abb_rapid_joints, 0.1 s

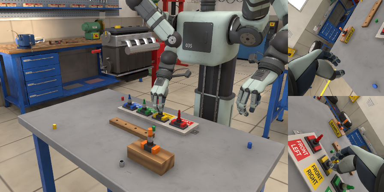R joints 118 -5 55 120 55 28 18, 408 25 60, -1 0 -100, 97 23 -1, 6, tips 12 31 104, 20 50 105, 5 49 105, -9 36 47. L joints 146 8 -44 124 -46 2 -43, 433 349 152, -1 0 -100, -97 26 1, 22, tips 12 -22 105, 20 -56 105, 5 -56 105, -9 -34 55. Torso joints 767. Base. Camera 1074 538 411, -70 -63 -34, -67 74 0
T_ROB_R: MoveAbsJ [117.8,-5.1,54.7,120.4,55.3,28.1,18.0], vmax, fine, tool0;
T_ROB_R: g_MoveTo 6.2;
T_ROB_R: Set_thumb [11.7,30.7,104.1];
T_ROB_R: Set_index [19.6,49.9,105.1];
T_ROB_R: Set_middle [4.6,49.1,104.9];
T_ROB_R: Set_ring [-8.6,35.6,47.2];
T_ROB_L: MoveAbsJ [146.3,8.5,-44.0,124.1,-46.0,1.6,-43.4], vmax, fine, tool0;
T_ROB_L: g_MoveTo 21.8;
T_ROB_L: Set_thumb [12.5,-21.8,104.7];
T_ROB_L: Set_index [20.3,-56.4,105.1];
T_ROB_L: Set_middle [5.5,-56.0,104.7];
T_ROB_L: Set_ring [-8.5,-34.0,55.2];
Set_torso [767.0];
Set_base [0.0,0.0,0.0];

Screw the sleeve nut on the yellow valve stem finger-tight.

T_ROB_R: MoveAbsJ [116.8,-16.0,57.4,112.4,70.7,15.7,46.7], vmax, fine, tool0;
T_ROB_R: g_MoveTo 0.0;
T_ROB_R: Set_thumb [13.6,40.3,101.1];
T_ROB_R: Set_index [18.7,45.2,103.7];
T_ROB_R: Set_middle [4.6,44.4,103.0];
T_ROB_R: Set_ring [-8.6,35.6,47.1];
T_ROB_L: MoveAbsJ [146.3,8.4,-43.9,124.1,-45.9,1.6,-43.2], vmax, fine, tool0;
T_ROB_L: g_MoveTo 21.4;
T_ROB_L: Set_thumb [12.6,-21.8,104.7];
T_ROB_L: Set_index [20.3,-56.5,105.1];
T_ROB_L: Set_middle [5.4,-55.5,104.6];
T_ROB_L: Set_ring [-8.5,-34.3,54.9];
Set_base [0.1,0.0,0.0];
